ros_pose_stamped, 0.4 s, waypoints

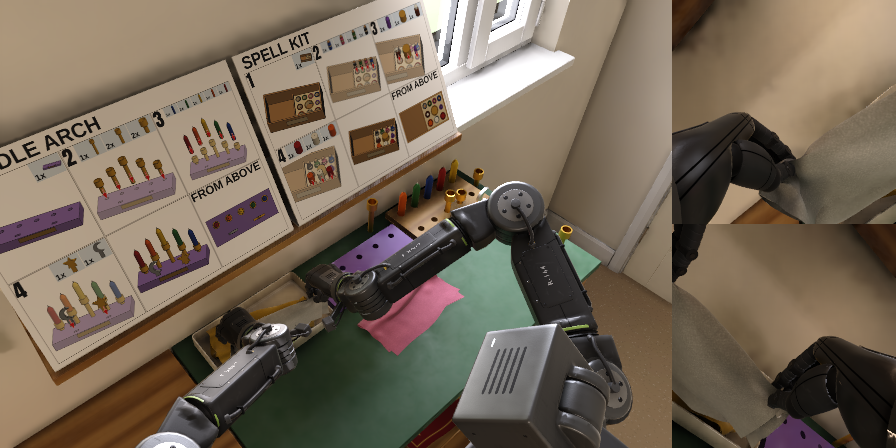R 578 -83 155, 30 0 -95, 95 -1 30, 0, tips 13 32 105, 18 44 106, 3 43 107, -10 39 103, -24 40 92. L 598 88 159, 30 -1 -95, -95 0 -30, 0, tips 13 -40 102, 18 -48 106, 5 -46 105, -11 -42 102, -23 -43 92. Base. Camera 23 340 1091, 52 -46 -72, -66 -75 0
right_pose: {position: {x: 0.5784, y: -0.0834, z: 0.1549}, orientation: {x: 0.703, y: 0.695, z: 0.107, w: 0.108}}
right_gripper: {position: 0.0000}
right_thumb: {thumb_x: 0.0133, thumb_y: 0.0317, thumb_z: 0.1049}
right_index: {index_x: 0.0182, index_y: 0.0438, index_z: 0.1059}
right_middle: {middle_x: 0.0032, middle_y: 0.0425, middle_z: 0.1066}
right_ring: {ring_x: -0.0104, ring_y: 0.0385, ring_z: 0.1026}
right_little: {little_x: -0.0235, little_y: 0.0402, little_z: 0.0920}
left_pose: {position: {x: 0.5982, y: 0.0875, z: 0.1591}, orientation: {x: -0.697, y: 0.701, z: -0.112, w: 0.106}}
left_gripper: {position: 0.0000}
left_thumb: {thumb_x: 0.0125, thumb_y: -0.0396, thumb_z: 0.1025}
left_index: {index_x: 0.0178, index_y: -0.0475, index_z: 0.1057}
left_middle: {middle_x: 0.0045, middle_y: -0.0464, middle_z: 0.1046}
left_ring: {ring_x: -0.0108, ring_y: -0.0416, ring_z: 0.1024}
left_little: {little_x: -0.0234, little_y: -0.0433, little_z: 0.0921}
base: {forward: 0.0000, left: 0.0000, turn_left: 0.000}

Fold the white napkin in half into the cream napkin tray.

right_pose: {position: {x: 0.6023, y: -0.0804, z: 0.1349}, orientation: {x: 0.702, y: 0.695, z: 0.109, w: 0.111}}
right_thumb: {thumb_x: 0.0198, thumb_y: 0.0739, thumb_z: 0.0757}
right_index: {index_x: 0.0149, index_y: 0.0194, index_z: 0.0918}
right_middle: {middle_x: 0.0049, middle_y: 0.0274, middle_z: 0.0971}
right_little: {little_x: -0.0233, little_y: 0.0410, little_z: 0.0920}
left_pose: {position: {x: 0.6372, y: 0.0867, z: 0.1341}, orientation: {x: -0.695, y: 0.702, z: -0.106, w: 0.111}}
left_thumb: {thumb_x: 0.0185, thumb_y: -0.0729, thumb_z: 0.0781}
left_index: {index_x: 0.0156, index_y: -0.0244, index_z: 0.0934}
left_middle: {middle_x: 0.0043, middle_y: -0.0360, middle_z: 0.0990}
left_ring: {ring_x: -0.0103, ring_y: -0.0423, ring_z: 0.1024}
left_little: {little_x: -0.0234, little_y: -0.0432, little_z: 0.0921}
base: {forward: 0.0001, left: 0.0003, turn_left: 0.000}
